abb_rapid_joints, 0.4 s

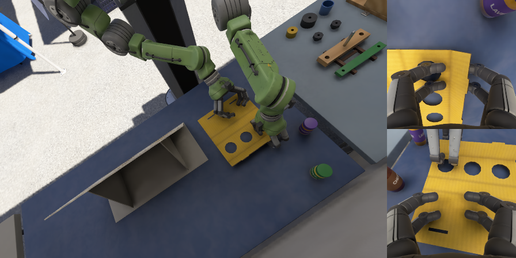R joints -40 -44 74 55 137 52 -62, 490 31 17, 72 15 -67, 21 -98 0, 42, tips 18 -29 131, 18 29 131, -18 31 128, -18 -28 129. L joints -15 25 29 39 30 -103 -131, 632 62 7, 13 0 -99, 99 3 13, 22, tips 19 20 132, 18 -17 129, -18 -17 130, -18 22 131. Torso joints 652. Base. Camera 754 -153 655, -43 0 -90, 49 84 -23
T_ROB_R: MoveAbsJ [-39.8,-44.5,74.0,55.4,137.0,52.1,-62.4], vmax, fine, tool0;
T_ROB_R: g_MoveTo 41.8;
T_ROB_R: Set_thumb [18.4,-29.0,130.8];
T_ROB_R: Set_index [18.4,28.7,130.6];
T_ROB_R: Set_middle [-18.4,31.1,128.4];
T_ROB_R: Set_ring [-18.4,-27.5,128.5];
T_ROB_L: MoveAbsJ [-14.7,25.2,28.9,38.8,30.2,-103.4,-131.0], vmax, fine, tool0;
T_ROB_L: g_MoveTo 21.7;
T_ROB_L: Set_thumb [18.6,20.4,131.9];
T_ROB_L: Set_index [18.4,-17.3,129.4];
T_ROB_L: Set_middle [-18.4,-17.0,129.5];
T_ROB_L: Set_ring [-18.4,22.1,131.3];
Set_torso [651.9];
Set_base [0.0,0.0,0.0];

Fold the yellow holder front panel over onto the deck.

T_ROB_R: MoveAbsJ [-39.6,-43.6,72.3,54.3,137.0,50.7,-61.2], vmax, fine, tool0;
T_ROB_R: g_MoveTo 42.0;
T_ROB_R: Set_index [18.4,28.8,130.5];
T_ROB_R: Set_middle [-18.4,27.1,132.4];
T_ROB_R: Set_ring [-18.4,-31.5,132.5];
T_ROB_L: MoveAbsJ [-15.8,15.8,33.7,47.1,28.3,-102.5,-130.4], vmax, fine, tool0;
T_ROB_L: g_MoveTo 9.0;
T_ROB_L: Set_thumb [18.5,16.6,130.3];
T_ROB_L: Set_index [18.4,-18.2,129.8];
T_ROB_L: Set_middle [-18.4,-19.3,130.7];
T_ROB_L: Set_ring [-18.4,19.3,130.0];
Set_torso [650.6];
Set_base [-0.2,-0.1,0.0];
